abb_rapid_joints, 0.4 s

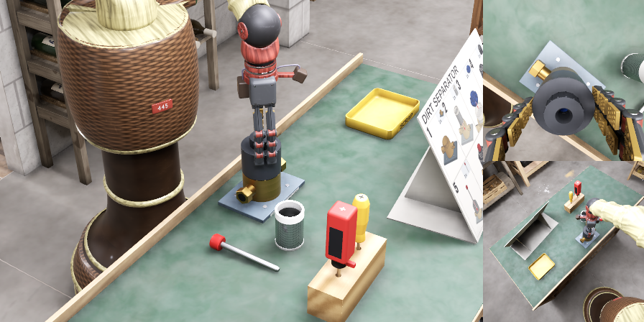R joints -1 29 25 77 0 48 116, 693 7 134, 1 -1 -100, 91 -42 1, 84. Torso joints 248. Camera 1897 -740 1102, -71 41 -58, 52 85 -3
MoveAbsJ [-0.7,28.8,25.3,76.6,-0.3,48.4,115.9], vmax, fine, tool0;
g_MoveTo 84.1;
Set_torso [248.3];

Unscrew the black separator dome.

MoveAbsJ [-0.8,28.9,25.3,76.5,-0.8,48.5,63.8], vmax, fine, tool0;
g_MoveTo 69.6;
